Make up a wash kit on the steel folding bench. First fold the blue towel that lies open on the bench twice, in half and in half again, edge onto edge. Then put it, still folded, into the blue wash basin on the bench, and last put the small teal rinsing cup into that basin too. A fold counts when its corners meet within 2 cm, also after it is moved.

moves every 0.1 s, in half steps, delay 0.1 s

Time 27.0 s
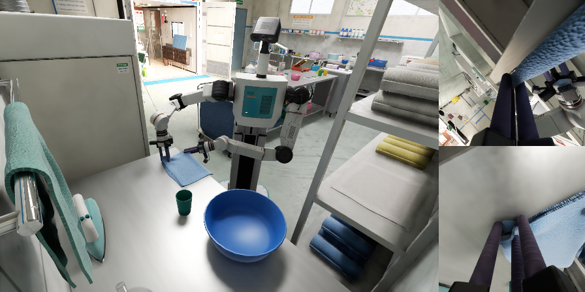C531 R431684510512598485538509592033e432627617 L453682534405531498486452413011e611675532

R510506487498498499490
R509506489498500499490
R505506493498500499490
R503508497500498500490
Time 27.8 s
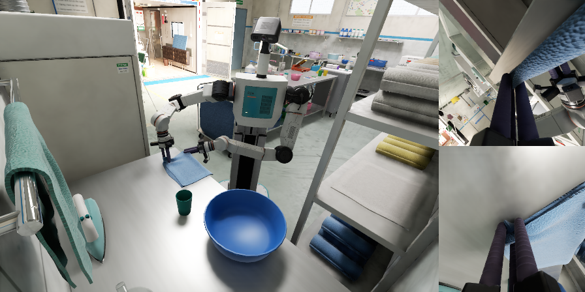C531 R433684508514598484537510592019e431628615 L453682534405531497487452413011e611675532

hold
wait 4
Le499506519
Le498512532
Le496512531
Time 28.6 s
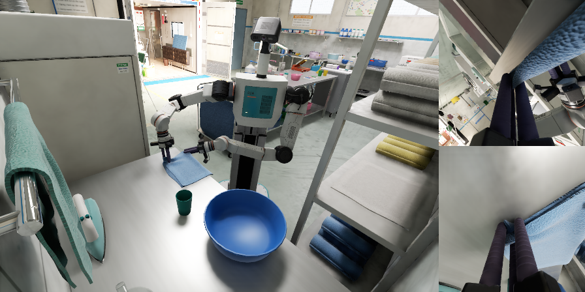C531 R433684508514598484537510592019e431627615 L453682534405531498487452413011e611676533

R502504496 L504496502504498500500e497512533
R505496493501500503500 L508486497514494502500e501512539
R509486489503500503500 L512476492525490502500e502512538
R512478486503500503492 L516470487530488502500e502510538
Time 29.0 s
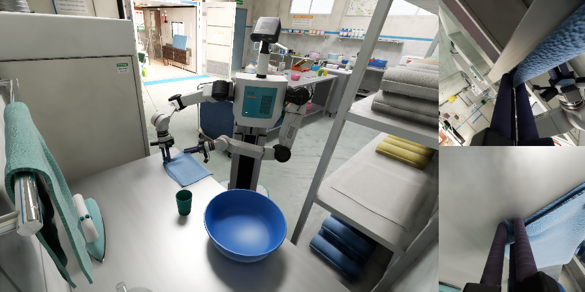C531 R433683507514598484537510592018e430627615 L453681533405531497488455412010e611678541

R512474486503500503492 L517466485531486504500e499508539
R514472488503500503493 L517466485533486505500e498508540
R514472486503500503494 L517468485533486505500e496508542
R512472486503500503494 L516470483533484503500e494506541
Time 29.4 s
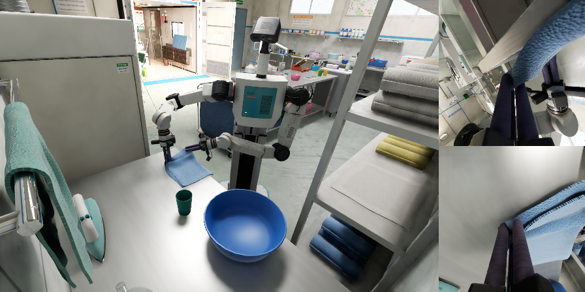C531 R435679504511598487537508593011e427624610 L456675530405529495497475403010e612680549

R513474484503500503495 L517470481533484503500e492504540
R513476484505500504500 L519472480531486504500e491504542
R515478485 L519476480531486504500e492502534
R515478485503500503500 L518476482533486503500e494500524
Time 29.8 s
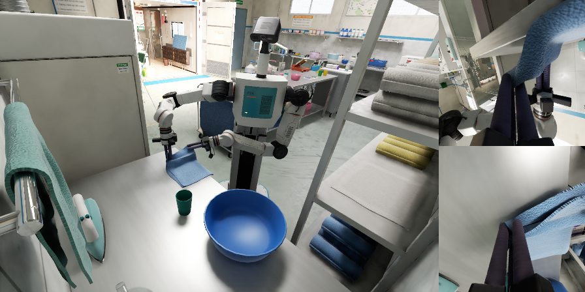C531 R438674501509599490537506593011e423619604 L460669526404528492508500400010e610682557

R515480485503500503500 L520476482533486503500e494500519
R513480484503500503500 L521478481533484503500e497502512
R512480481503500503500 L519478480532484502500e499502502
R514480482503500503500 L520478482531486504500e499500497
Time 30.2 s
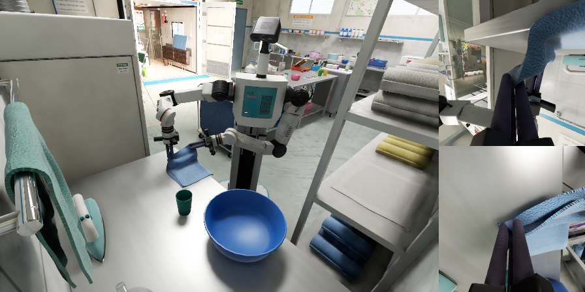C531 R441670497506600493537504593011e420615597 L464664521405528489519525405010e610682561

R513480484502500505500 L520478482533486505500e502500496
R513480484 L520478482533486503500e500498494
R514480482501500503500 L520476482532486502500e498498490
R512480481503500503500 L520478482533486503500e498500490
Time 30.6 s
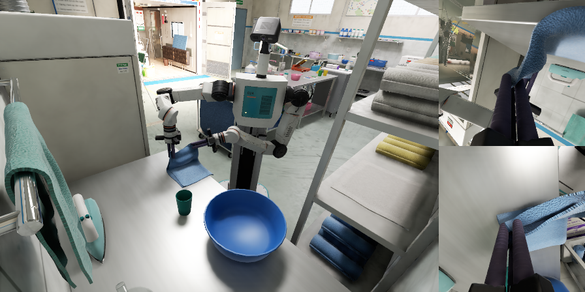C531 R444665493504600496536503593011e417609590 L468659516405528484528550418010e610682560

R512480481503500503500 L521478481533486503500e498500490
R512480481502500505500 L521476481533488503500e498498488
R511480483502500505500 L521476485529488503500e498498484
R511484485 L518480488525490502500e502498479
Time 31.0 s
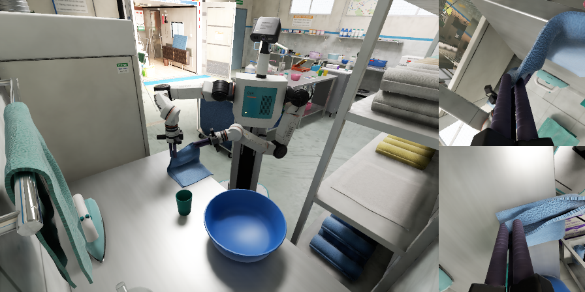C531 R447661489501600499536501593011e415601583 L471654511406530482534569437009e610682558

R506488490 L515486491519492501500e502498479
R502492494499500502500 Le502498486
R499496497
hold
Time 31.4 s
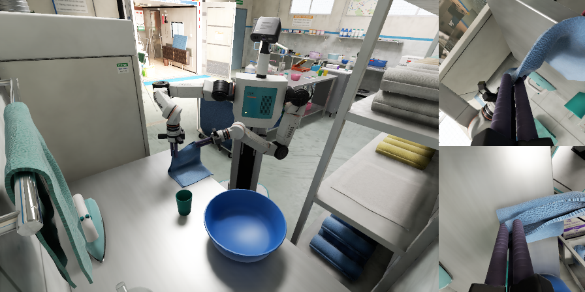C531 R449659487500600500536500593011e414596579 L474652508407531480537578449009e611681555

hold
hold
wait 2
R502502494 L510504498512496503500
R507508488 L515512491524490506500
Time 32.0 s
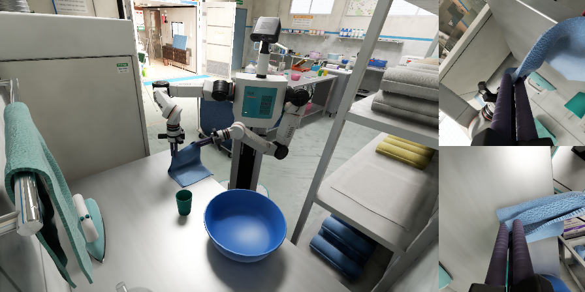C531 R449659487500600500536500593011e414595579 L474652508407531480537578450009e611681555

R511510485 L518516488527486507500
R511510485 L520516484529484508500
R512512486 L520518484531482509500
R512512486 L520520484531482509500e501502533
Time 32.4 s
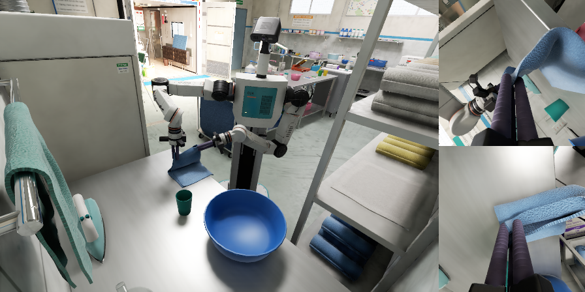C531 R451662484500600500536500593011e414590574 L477656504408530476536589473009e611682563

R512510486 L520520484531484509500e511502515
R513510484 L520520482533484509500e504500521
R513512484497502501500 L520520482533482509500
R512512486 L520518484530482511500
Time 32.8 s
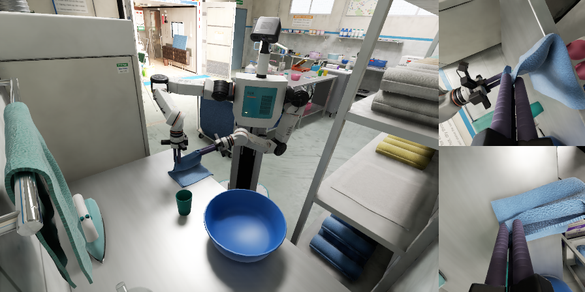C531 R454665480500600500536500593010e415585569 L481660500409530472531595500009e612682569

R512512488 L520520482530484511500e505500515
R512510486 L518520482530484511500e509502504
R515512485 L519520480530484511500
R514512486 L520520482530484511500
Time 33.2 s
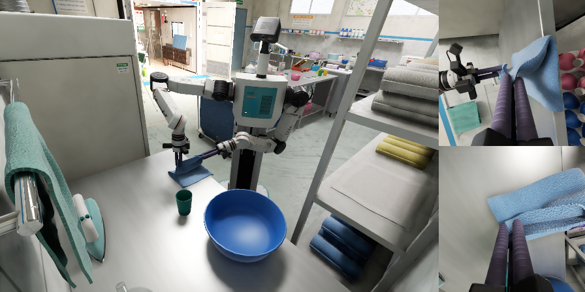C531 R457668477499600499537501593010e416581564 L485665495410530467522594526009e612682574

R512514488 L520520482531484513500e503498514
R514514488 L518520484531482513500e508500506
R514514488 L518520482530482512500e498498516
R514514488 L518520482530484512500e496498514
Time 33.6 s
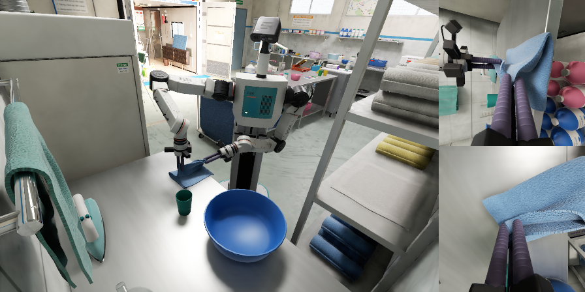C531 R459671474499600500537501593010e417577558 L489670491412530463508586550009e613682578

R512512488 L518520482530484512500e502500505
R512512488 L520520482530484512500e498498510
R513512490 L518518484526486511500e500500506
R512512492 L514514486522488509500e506502496
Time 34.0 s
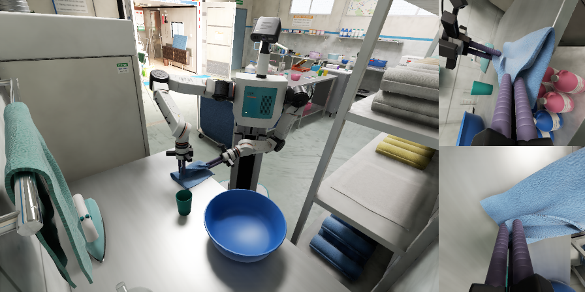C531 R462675471499600500537501593010e419576552 L492675487414531460494573568009e613682581

L509508493e505502493
L504500500504498502500e501500498
Le498500499
hold
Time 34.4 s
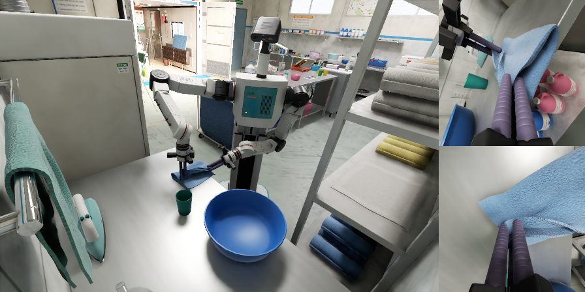C531 R463676470500600499537501593010e419575550 L494676485415531458488567573009e614682581

R503500499500498500500
R509496495500490500500
R515492489500484500500 L504498500
R521494487500484500500 L505498498
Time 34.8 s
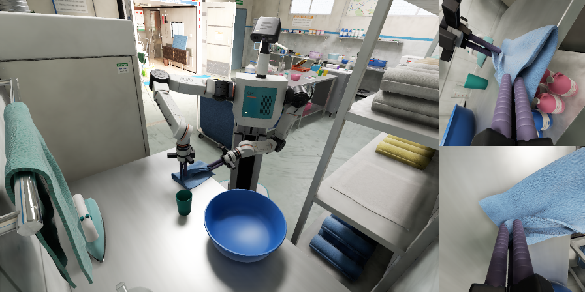C531 R464675469500600500532500595010e420575549 L494676485415531458488567573009e614682581

R521498487500488500500 L505498498
R520502489500492500500 L504498500
R517506490 L504498502
R511504494 L504498502
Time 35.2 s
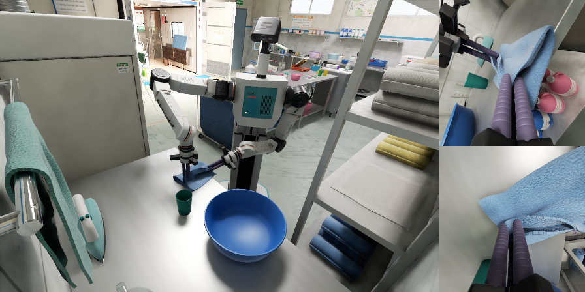C531 R468676466500600500525500597010e422573544 L494676485415531458489567573009e614682580

hold
hold
hold
L503494503500500500517
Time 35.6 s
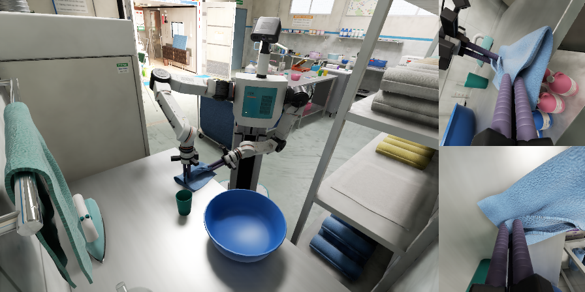C531 R468676465500600500525500597010e423572542 L495676485415531458489567573009e614682580

L505490504500500500527
L514490508
L525488513
L534488517
